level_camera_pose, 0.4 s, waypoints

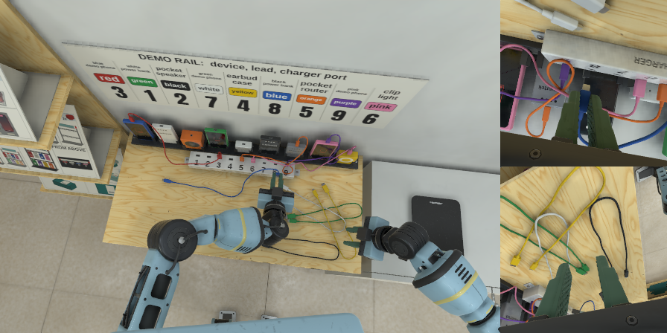R 301 994 89, -41 90 12, -29 0 -96, 30. L 90 1040 289, 11 42 90, -99 -2 13, 11. Base. Camera 1123, 0 95 30, 100 0 0
R575749272459590512471500404030 L523760322511542590401498513011 B500500500

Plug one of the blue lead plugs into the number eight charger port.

R575748272 L523760321511542590401499512000
